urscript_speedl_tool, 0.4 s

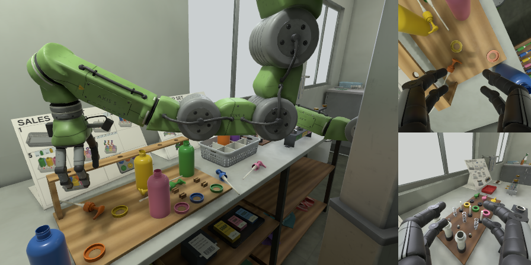R 351 240 1115, 14 24 96, 99 0 -14, 68, tips 18 -42 147, 18 42 147, -18 42 146, -18 -42 147. L -289 261 480, 0 100 9, 17 9 -98, 64, tips 19 40 146, 18 -40 147, -18 -40 146, -18 40 147. Base. Camera 1276, 0 31 95, 100 0 0

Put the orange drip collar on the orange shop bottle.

speedl(in_tool([0.000, 0.000, 0.000, 0.00, 0.00, 0.00]), a=5) # right
rq_move(116) # right
set_thumb([0.000, 0.000, 0.000]) # right
set_index([0.000, 0.000, 0.000]) # right
set_middle([0.000, 0.000, 0.000]) # right
set_ring([0.000, 0.000, 0.000]) # right
speedl(in_tool([0.033, 0.161, 0.163, -0.12, -0.05, -0.47]), a=5) # left
rq_move(124) # left
set_thumb([0.000, 0.000, 0.000]) # left
set_index([0.000, 0.000, 0.000]) # left
set_middle([0.000, 0.000, 0.000]) # left
set_ring([0.000, 0.000, 0.000]) # left
set_base([0.000, 0.000, 0.000])
